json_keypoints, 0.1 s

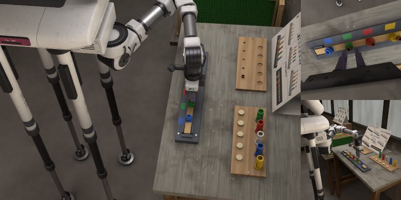R 555 -65 966, 0 0 -100, -2 100 0, 24. Base. Camera 683 -1177 2352, -16 60 -78, 98 18 -7
{"arm": {"points": [554.6, -65.1, 1085.9, 554.9, -87.2, 965.9, 554.1, -42.8, 965.9]}, "base": [0.0, 0.0, 0.000]}

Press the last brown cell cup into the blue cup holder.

{"arm": {"points": [580.8, -39.4, 1094.9, 581.0, -61.3, 974.9, 580.1, -17.0, 974.9]}}
